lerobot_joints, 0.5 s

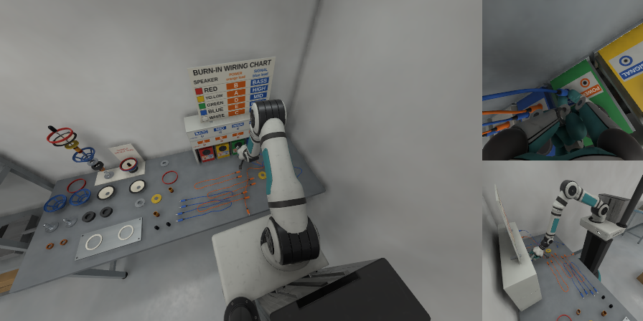R joints 10 58 105 -12 -30 4, 710 -88 47, 72 -2 -69, 69 0 72, 31, tips 0 36 64, -15 13 83, 10 14 146, -10 14 146, 14 3 78. Torso joints 780. Base. Camera 13 162 918, 57 -20 -80, -33 -94 0
{"j1.pos": 10.1, "j2.pos": 58.5, "j3.pos": 104.8, "j4.pos": -12.3, "j5.pos": -29.8, "j6.pos": 3.5, "grip.pos": 19, "thumb_x.pos": 0.0, "thumb_y.pos": 35.6, "thumb_z.pos": 63.7, "index_x.pos": -15.0, "index_y.pos": 13.2, "index_z.pos": 83.1, "middle_x.pos": 10.4, "middle_y.pos": 14.1, "middle_z.pos": 146.1, "ring_x.pos": -10.1, "ring_y.pos": 13.7, "ring_z.pos": 146.3, "little_x.pos": 14.3, "little_y.pos": 2.7, "little_z.pos": 78.4, "t1.pos": 780.0, "forward.pos": 0.0, "left.pos": 0.0, "turn_left.pos": 0.0}

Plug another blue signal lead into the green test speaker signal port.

{"j1.pos": 10.4, "j2.pos": 56.7, "j3.pos": 107.8, "j4.pos": -12.7, "j5.pos": -29.1, "j6.pos": 4.3, "grip.pos": 23, "thumb_x.pos": 0.0, "thumb_y.pos": 32.6, "thumb_z.pos": 91.0, "index_x.pos": 5.9, "index_y.pos": -2.1, "index_z.pos": 23.6, "middle_x.pos": 11.3, "middle_y.pos": 15.0, "middle_z.pos": 147.0, "ring_x.pos": -14.9, "ring_y.pos": 18.7, "ring_z.pos": 147.3, "little_x.pos": -4.7, "little_y.pos": 4.8, "little_z.pos": 19.5, "t1.pos": 780.0, "forward.pos": -0.1, "left.pos": 0.0, "turn_left.pos": 0.0}
